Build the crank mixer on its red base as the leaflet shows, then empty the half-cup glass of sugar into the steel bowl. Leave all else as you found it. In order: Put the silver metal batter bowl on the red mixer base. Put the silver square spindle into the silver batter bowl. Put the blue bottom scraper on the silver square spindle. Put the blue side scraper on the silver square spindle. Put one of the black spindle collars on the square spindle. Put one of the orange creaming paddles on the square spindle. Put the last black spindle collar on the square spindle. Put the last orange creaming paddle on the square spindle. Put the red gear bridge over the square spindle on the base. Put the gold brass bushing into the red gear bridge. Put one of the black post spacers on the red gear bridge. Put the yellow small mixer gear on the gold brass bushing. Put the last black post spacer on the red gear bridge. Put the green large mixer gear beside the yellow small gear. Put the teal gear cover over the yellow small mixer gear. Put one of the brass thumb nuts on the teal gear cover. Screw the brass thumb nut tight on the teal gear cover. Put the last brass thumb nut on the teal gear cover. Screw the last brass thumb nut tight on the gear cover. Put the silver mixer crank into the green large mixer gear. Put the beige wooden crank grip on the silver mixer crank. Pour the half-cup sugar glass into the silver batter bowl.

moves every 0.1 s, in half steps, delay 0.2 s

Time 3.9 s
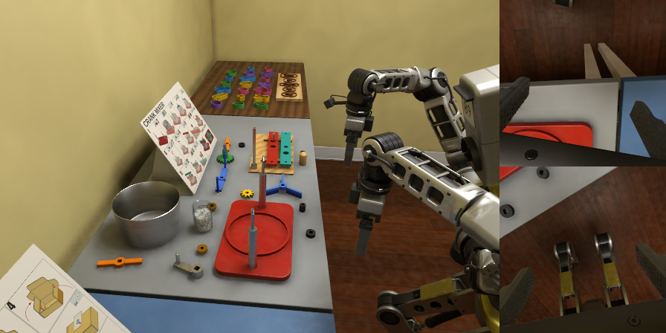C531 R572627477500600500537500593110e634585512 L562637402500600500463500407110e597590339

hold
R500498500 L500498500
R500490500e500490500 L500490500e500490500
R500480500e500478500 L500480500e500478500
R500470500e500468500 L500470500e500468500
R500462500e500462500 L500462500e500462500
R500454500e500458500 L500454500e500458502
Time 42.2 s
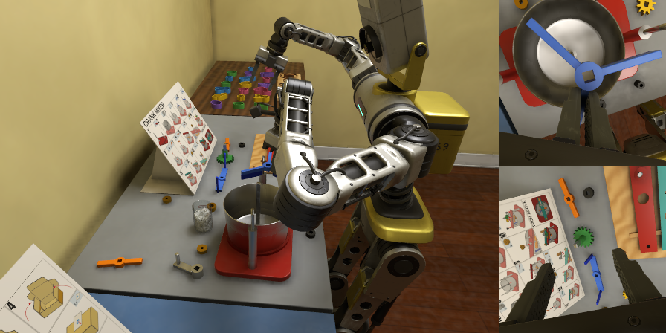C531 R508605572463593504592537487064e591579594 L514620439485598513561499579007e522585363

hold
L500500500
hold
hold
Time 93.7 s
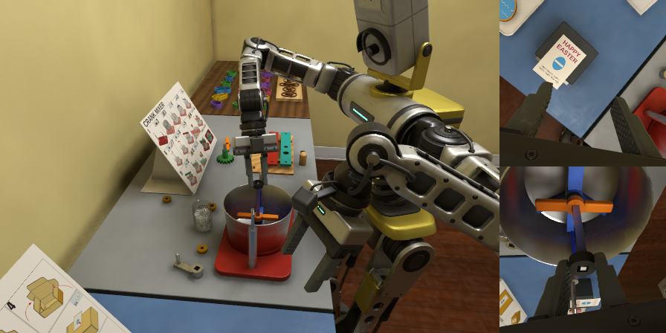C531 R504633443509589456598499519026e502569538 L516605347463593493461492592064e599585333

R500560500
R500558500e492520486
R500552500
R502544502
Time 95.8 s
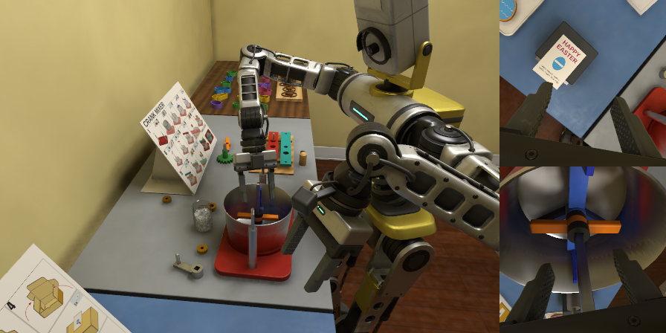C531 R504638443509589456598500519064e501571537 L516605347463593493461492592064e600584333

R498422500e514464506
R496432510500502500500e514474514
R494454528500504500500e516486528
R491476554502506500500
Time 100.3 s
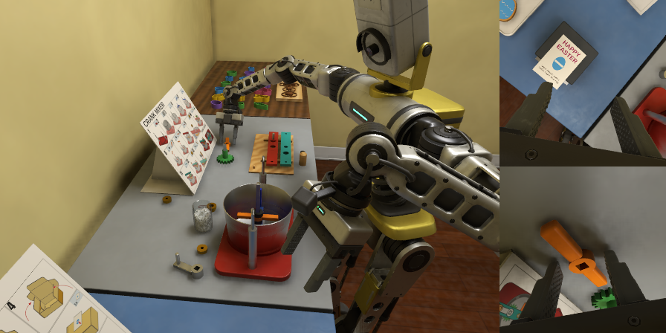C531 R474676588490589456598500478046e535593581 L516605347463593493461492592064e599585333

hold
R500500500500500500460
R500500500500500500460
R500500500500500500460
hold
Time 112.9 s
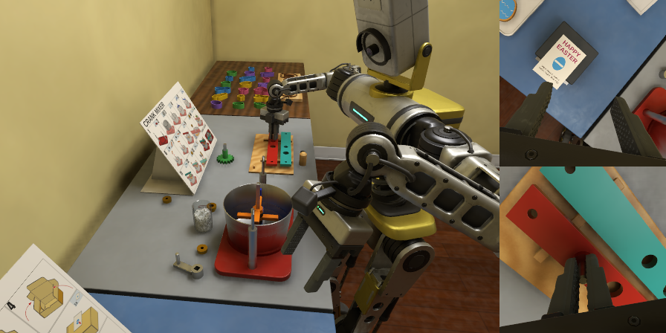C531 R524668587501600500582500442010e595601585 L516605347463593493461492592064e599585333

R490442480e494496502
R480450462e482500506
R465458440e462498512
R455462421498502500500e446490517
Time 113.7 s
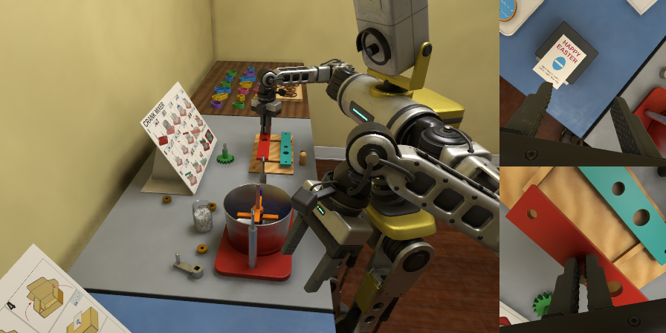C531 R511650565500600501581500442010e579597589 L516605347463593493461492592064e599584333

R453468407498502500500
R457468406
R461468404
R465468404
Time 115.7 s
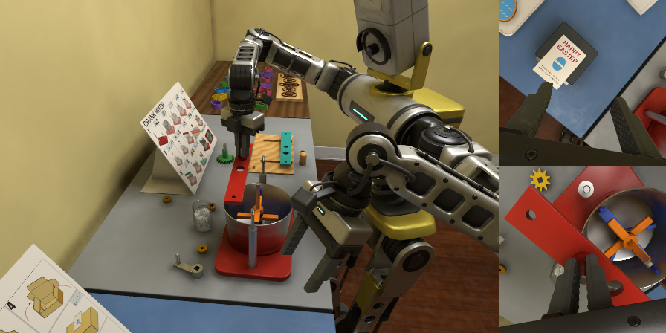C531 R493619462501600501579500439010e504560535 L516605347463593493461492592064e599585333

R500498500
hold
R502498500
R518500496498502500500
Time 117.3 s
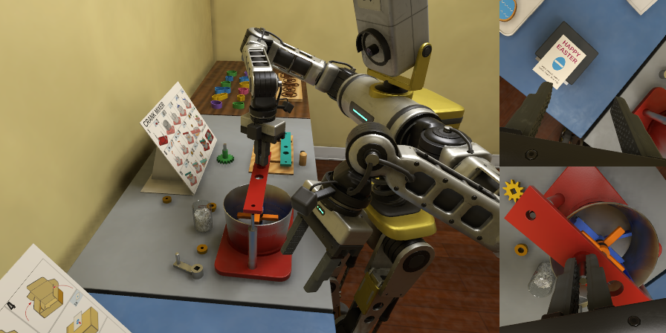C531 R506622457500600499577500437010e503559529 L516605347463593493461492592064e599585333

R500506500
R498514502
R498514504
R498508504
R500504502
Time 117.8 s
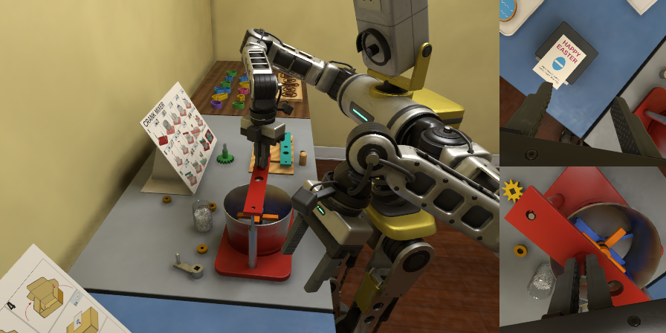C531 R506624457500600499577500437010e503560530 L516605347463593493461492592064e599585333

R504502498
R506502496
R504500494
R500500496
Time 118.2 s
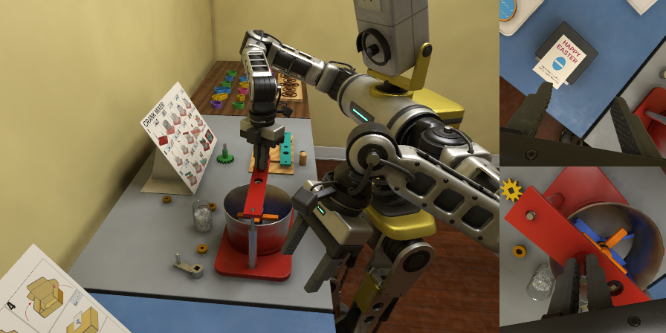C531 R506625457499600499577500437010e502560529 L516605347463593493461492592064e599585333

R496500498
R498500500
R502500502
R506500504
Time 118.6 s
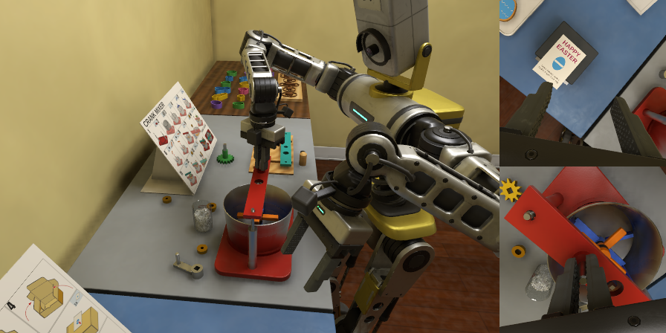C531 R506625457500600499577500437010e502561529 L516605347463593493461492592064e599585333

R506498504
R504498502
R500498500
R498498500
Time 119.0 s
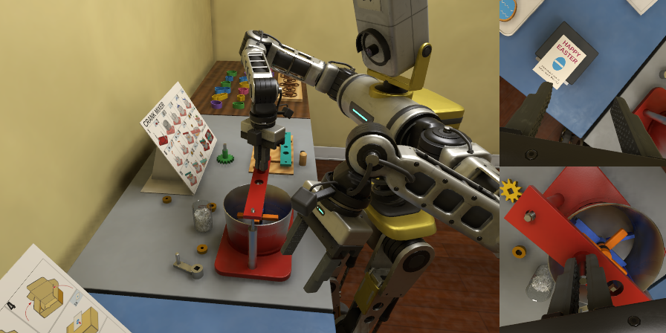C531 R506626457499600499577500437010e502561529 L516605347463593493461492592064e599585333

R496500500
R498500500
R502500500
R504500500
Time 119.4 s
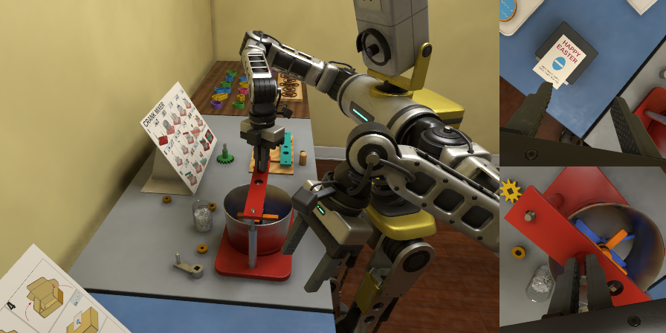C531 R506626457500600499577500437010e502561529 L516605347463593493461492592064e599585333

hold
hold
R500516500
R500534500
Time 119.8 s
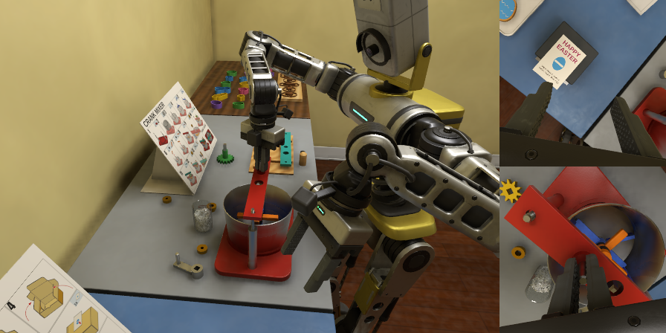C531 R506626457499600499577500437010e502561529 L516605347463593493461492592064e599585333

R500536500
R500530500e496508496
R502522500
R502516500
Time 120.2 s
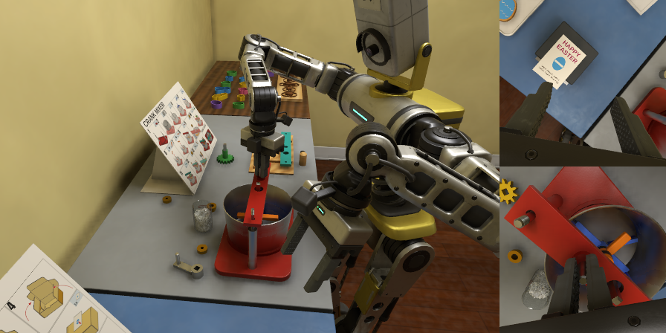C531 R506633457500600499577500437010e501564528 L516605347463593493461492592064e599585333

R500508500
hold
hold
R500500500500500500540
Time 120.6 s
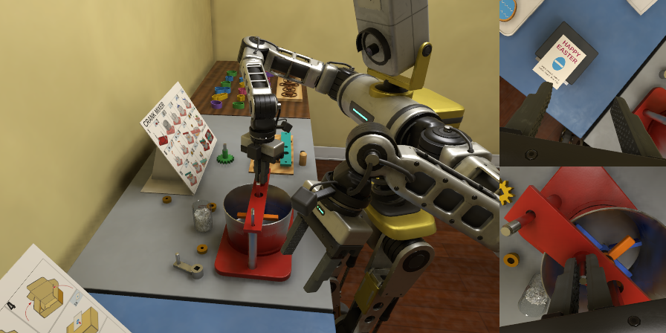C531 R506636457500600499577500437010e501565528 L516605347463593493461492592064e599585333

R500500500500500500540
R500498500500500500540
R500498500500500500524
R500500500
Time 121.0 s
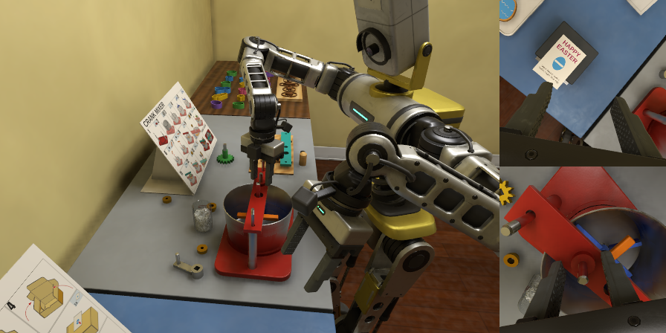C531 R506636457499600499577500437050e501565528 L516605347463593493461492592064e599585333

hold
R500488500
R500464500
R500442500
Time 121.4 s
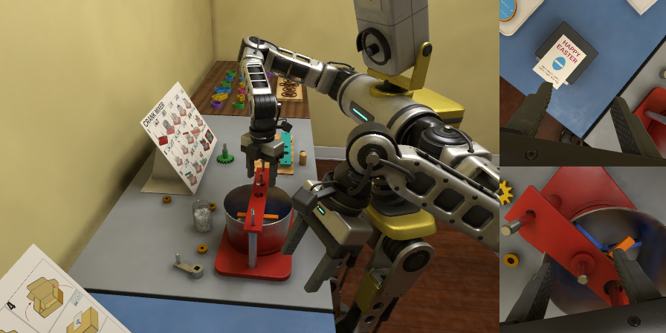C531 R506635457500600499577500437064e501565528 L516605347463593493461492592064e599585333

R502432500500498500500
R494440504500494500500
R482460510500492500500
R462486520500490500500
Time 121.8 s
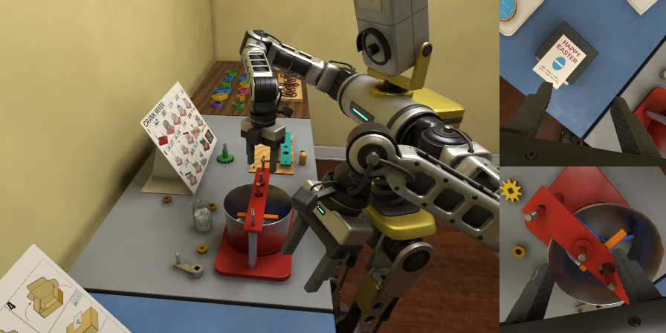C531 R506622457499600499579500438064e503559530 L516605347463593493461492592064e599585333

R442506531500488500500
R428522539502486500500
R422536543502484500500
R424552541500482500500e498532524
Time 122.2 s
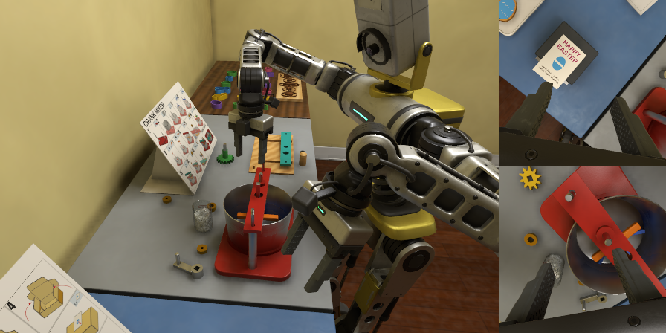C531 R496621462500600499583500444064e503561534 L516605347463593493461492592064e599585333

R432566535500482500500
R442578529500482500500
R452586525500484502500
R458590524500484502500
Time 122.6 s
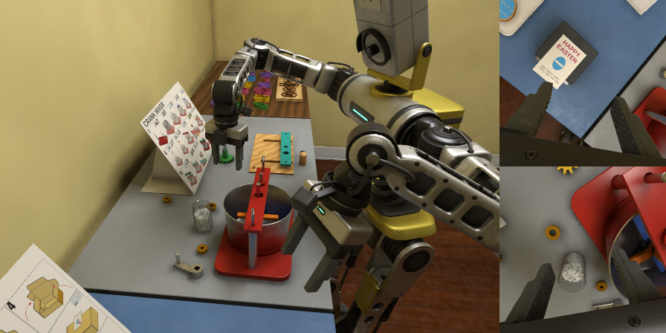C531 R479636471501600499590499457064e502571539 L516605347463593493461492592064e599585333

R460590522500482500500
R464580518500484500500
R472564514500488502500
R484540508500492502500
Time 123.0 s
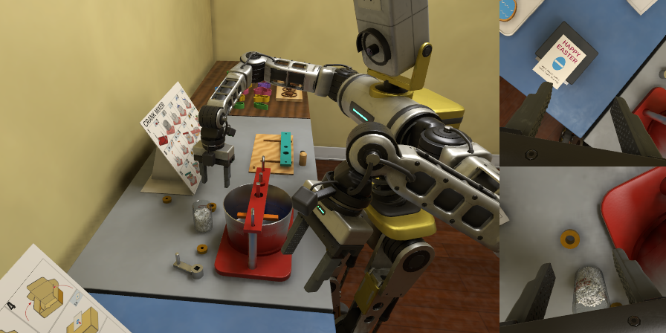C531 R471653475501600499595499468064e501579539 L516605347463593493461492592064e599585333

R494518504
hold
hold
hold
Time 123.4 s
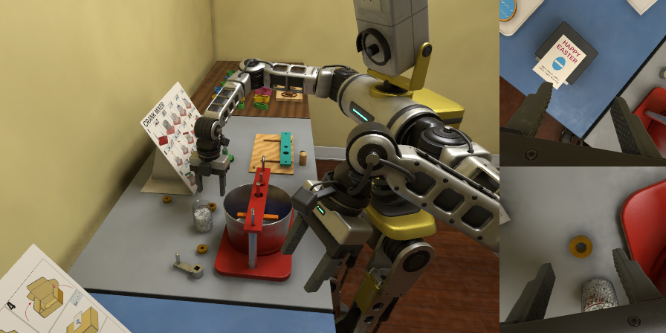C531 R468660477500600499596500472064e500584538 L516605347463593493461492592064e599585333

R498522500500500500486
R496544500
R498552500502500500500e496516488
R498548500
R500538500
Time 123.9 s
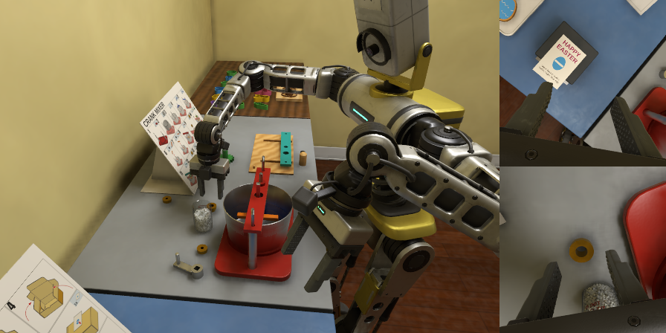C531 R468666477500600500596500472050e499587537 L516605347463593493461492592064e599585333

R500530502
R500516500
hold
hold
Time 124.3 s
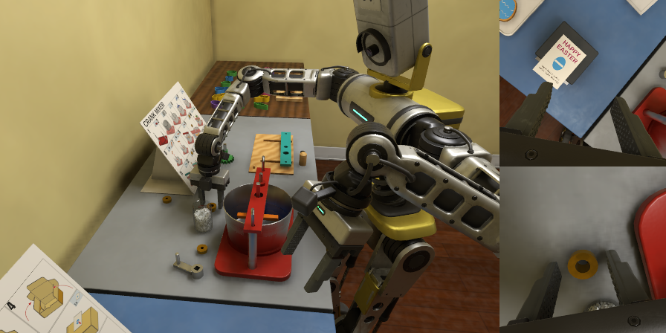C531 R468674477500600500596500472050e499590535 L516605347463593493461492592064e599585333

R500500500500500500460
R500500500500500500460
R500500500500500500468
hold
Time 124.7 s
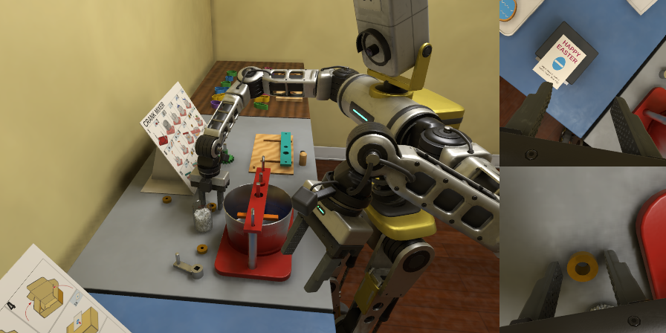C531 R467674477500600500596500472029e499590535 L516605347463593493461492592064e599585333

R502496500
R502474498
R504446496500498500500
R512420488500496500500
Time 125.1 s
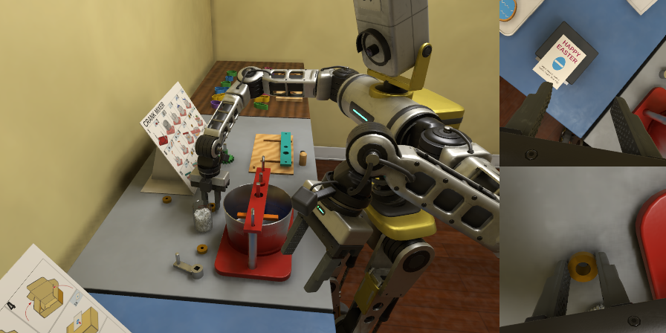C531 R468674477500600500596500472029e499589536 L516605347463593493461492592064e599585333

R522408482500496500500
R528404476500494500500
R530404474500494498500
R532404472500494498500
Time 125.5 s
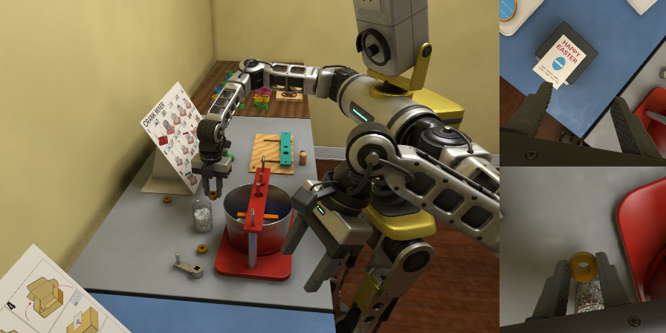C531 R471656474499600500597501475029e500580538 L516605347463593493461492592064e599585333

R536408470500494500500e504452488
R540412466500494500500e504450482
R546418461500494498500e504454476
R557434453500494498500
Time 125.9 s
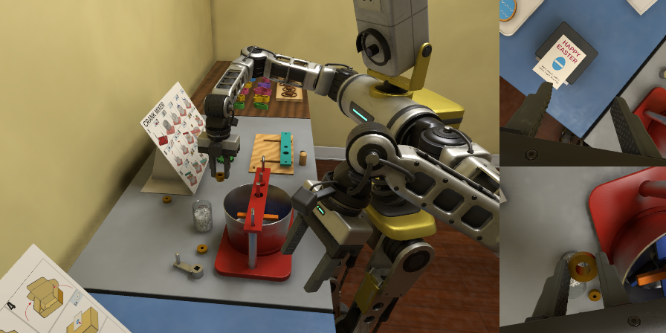C531 R479636468499600500598501480029e501570536 L516605347463593493461492592064e599585333

R567450443500494500500
R573472439500494500500
R573490439500496500500
R563498447500496500500
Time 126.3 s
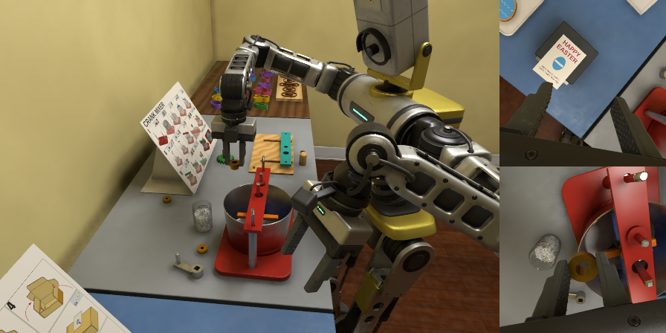C531 R490623459500600500599500483029e501564530 L516605347463593493461492592064e599585333

R548500461500496500500
R526500478
hold
hold
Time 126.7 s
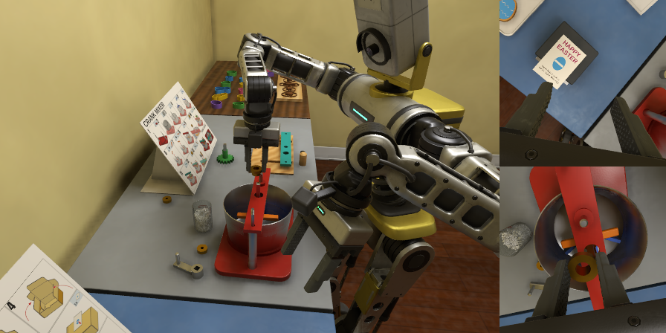C531 R504622447499600500599501487029e501561519 L516605347463593493461492592064e599585333

hold
hold
R500500500
R498502496
R496504486
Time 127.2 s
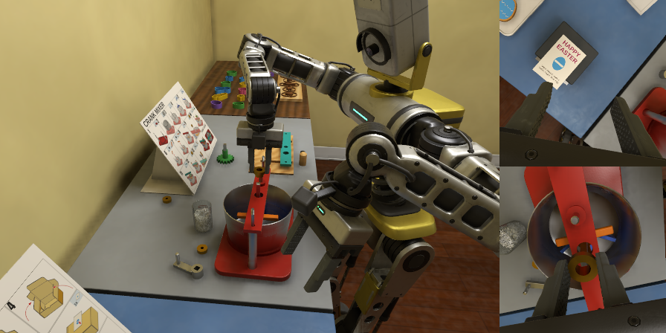C531 R504622447500600500599500487029e501561519 L516605347463593493461492592064e599585333

R496508482
R498510488
R500518494
R500532498
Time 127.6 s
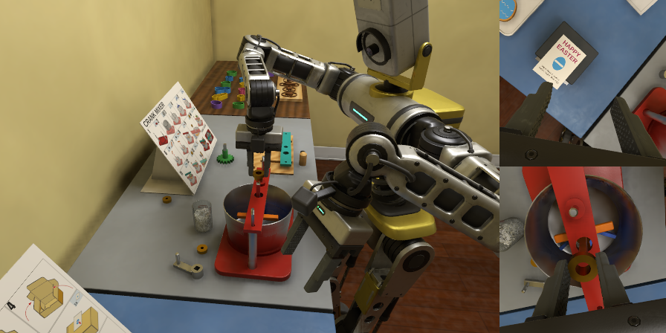C531 R504623444500600500599500487029e501562516 L516605347463593493461492592064e599585333

R502542500
R502546502
R502540502
R502530502
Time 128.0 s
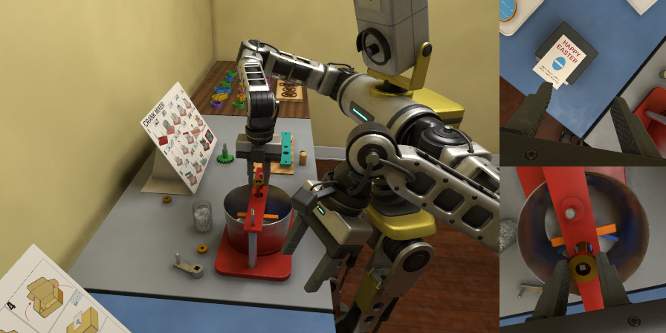C531 R504630444500600500599500487029e500565515 L516605347463593493461492592064e599585333

R502522502
R500518500500500498500e500500498
R500512500e500500498
hold
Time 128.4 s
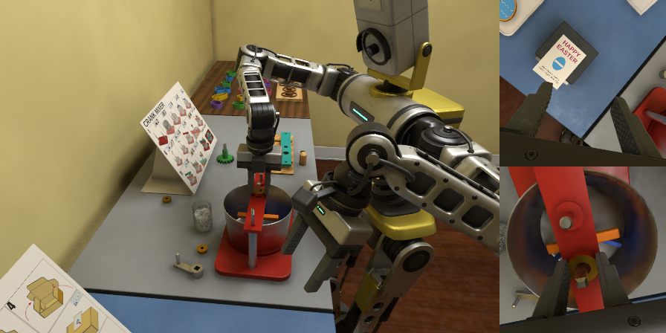C531 R504637444500600500599500487029e499568515 L516605347463593493461492592064e599585333

hold
hold
R500500500500500500535 L506512526500500498500
R500496500 L511524554500502494500
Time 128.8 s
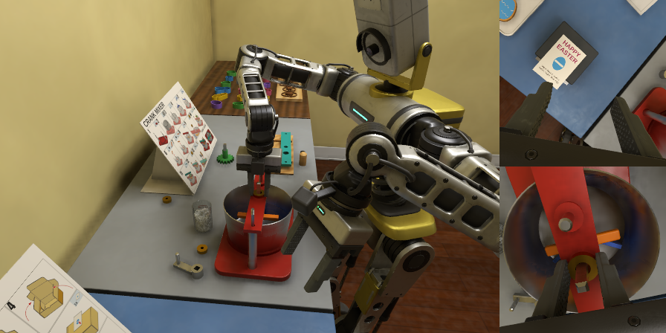C531 R504638444500600500599500487029e499568515 L516605347463593493461492592064e599585333

R500474502 L515534578500504492500
R500448502 L517540590500504492500
R498434504500500502500 L517542598500502492500
R494434512500500504500 L519540598502502492500e450504501
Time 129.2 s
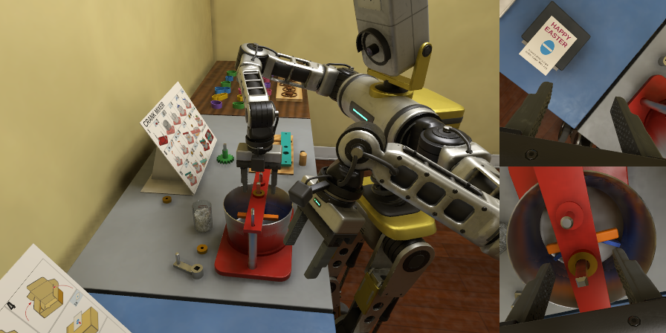C531 R504632444500600500599500487064e499566515 L519612363467594493463494593064e596586333

R486448538498500506500 L519538598502504492500e442502503
R479464568498500508500 L519538598502504492500e430504509
R473474590498500510500 L519538600500504490500e414506517
R469478598498500510500 L519536600502504490500e408512523
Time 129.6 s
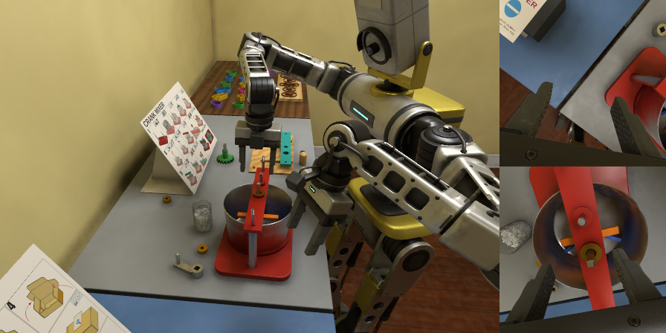C531 R501621452496600499599504487064e502560525 L523621384473596495464495593064e583587334

R467480600498500510500 L519536600502504492500
R467482602498500512500 L519536600502504492500
R467480602498500512500 L519534600502504492500
R469482602498500510500e553514593 L521534600502504490500
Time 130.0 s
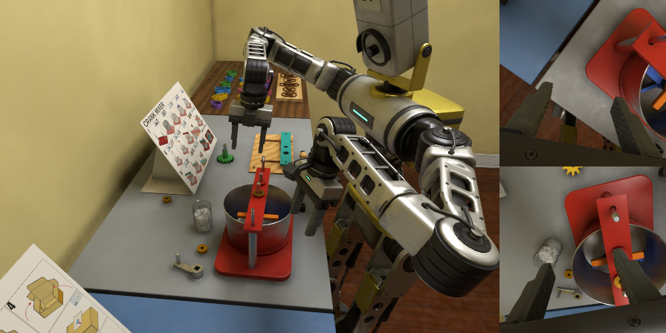C531 R494616474487599496598512487064e509561548 L527629406479598496467497594064e561590341

R469482602498500510500 L519536600502504490500e405498577
R467482602498500512500 L519538600500504492500e411494583
R467482602500500512500 L519538598500504492500e421510589
R467482602500500512500 L519540598502504492500
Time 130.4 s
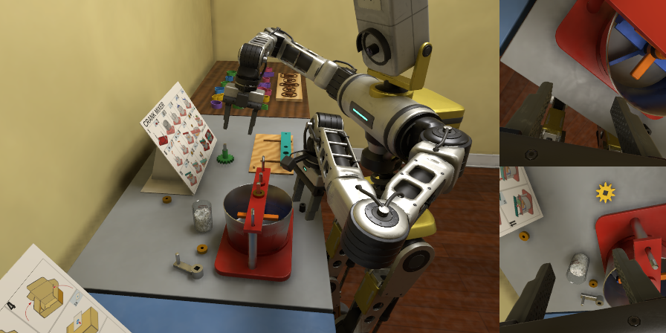C531 R487612496479598494597520486064e521566568 L531637428485599497470499595064e540591358

R469482602498500510500 L519542596504504492500
R469482602498500510500 L519544596502504492500
R467482602498502512500 L519548594502504492500
R467484598498502512500 L517550592502504492500
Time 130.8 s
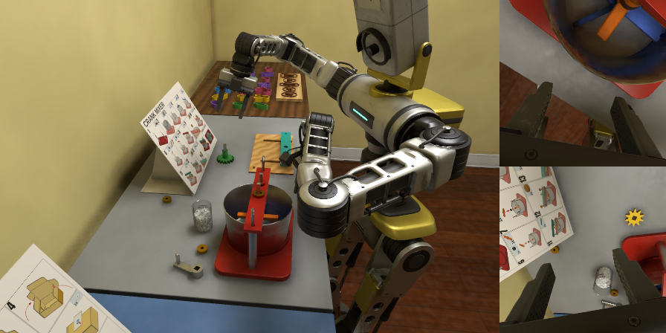C531 R480608518471595492595527486064e535575580 L535646449492600498472500596064e527597379

R475486582500500510500 L517552590502504492500
R481490562500500506500 L517552588502504492500
R490494532500500504500 L515544572504502494500
R496498510 L509532552504502496500
